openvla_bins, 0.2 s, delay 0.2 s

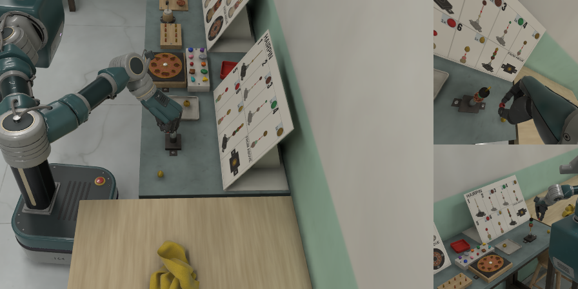R -137 -45 1284, -9 66 75, 96 27 -12, 3, tips 15 32 125, 16 57 126, 6 44 65, -10 41 58, -22 41 52. Base. Camera 1069, 8 -66 -75

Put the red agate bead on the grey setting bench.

129 150 142 130 123 122 0 128 128 128 128 128 128 128 128 128 128 128 128 128 128 128 128 128 128
